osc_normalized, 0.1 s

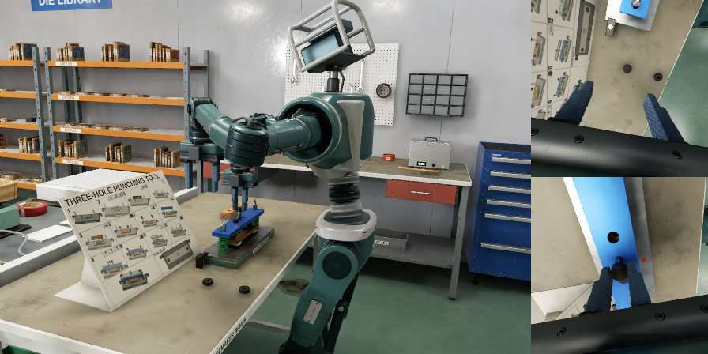R 303 78 147, 0 1 -100, -100 2 0, 21. L 311 329 271, 0 0 -100, -100 2 0, 68. Base. Camera -254 1420 561, 32 -92 -21, -94 -34 2

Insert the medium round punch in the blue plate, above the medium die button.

[0.000, 0.000, -0.054, 0.000, 0.000, 0.000, 1.00, 0.000, 0.000, 0.000, 0.000, 0.000, 0.000, -0.23, 0.000, 0.000, 0.000]
